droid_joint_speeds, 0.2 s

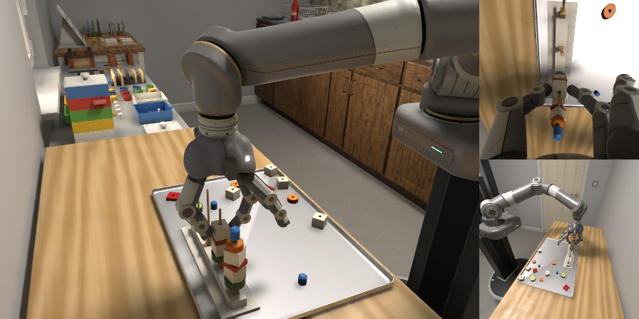R joints -58 67 -75 88 39 92 121, 651 164 125, 0 0 -100, -99 -14 0, 28, tips 0 -26 176, 30 109 169, 0 25 178, -30 108 169. Torso joints 746. Base. Camera 754 709 519, -22 -87 -44, -97 24 1

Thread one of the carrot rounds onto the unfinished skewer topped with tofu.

[0.00, 0.00, 0.00, 0.00, 0.00, 0.00, 0.00, 0.81, 0.000, 0.008, 0.000, 0.000, 0.046, -0.032, 0.000, -0.015, 0.000, 0.000, 0.045, -0.030, 0.000, 0.000, 0.000, 0.00]
